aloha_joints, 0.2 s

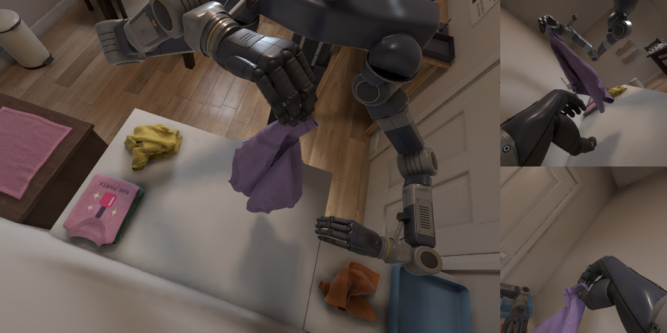R joints 41 100 -47 101 109 -42 3, 420 38 1342, 27 72 -65, 22 61 76, 2, tips 16 42 122, 21 59 125, 4 60 124, -13 56 122, -27 58 110. L joints 68 58 -72 66 136 -95 -90, 451 242 951, 2 -71 -71, -2 70 -71, 55, tips 15 -12 124, 21 -82 125, 4 -82 125, -13 -83 122, -28 -85 109. Torso joints 546. Base. Camera 657 34 1615, -41 -9 -91, -37 92 7
[1.180, 1.004, -1.260, 1.159, 2.368, -1.662, -1.567, 0.58, 0.015, -0.012, 0.124, 0.021, -0.082, 0.125, 0.004, -0.082, 0.125, -0.013, -0.083, 0.122, -0.028, -0.085, 0.109, 0.717, 1.751, -0.813, 1.761, 1.907, -0.739, 0.047, 0.02, 0.016, 0.042, 0.122, 0.021, 0.059, 0.125, 0.004, 0.060, 0.124, -0.013, 0.056, 0.122, -0.027, 0.058, 0.110, 0.546, 0.000, 0.000, 0.000]

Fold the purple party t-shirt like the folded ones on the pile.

[1.179, 1.002, -1.262, 1.155, 2.365, -1.662, -1.570, 0.58, 0.015, -0.012, 0.124, 0.021, -0.082, 0.125, 0.004, -0.082, 0.125, -0.013, -0.083, 0.122, -0.028, -0.085, 0.109, 0.704, 1.731, -0.801, 1.766, 1.880, -0.756, 0.056, 0.01, 0.016, 0.046, 0.121, 0.021, 0.056, 0.123, 0.004, 0.059, 0.124, -0.013, 0.057, 0.122, -0.027, 0.058, 0.110, 0.548, 0.000, 0.000, 0.000]
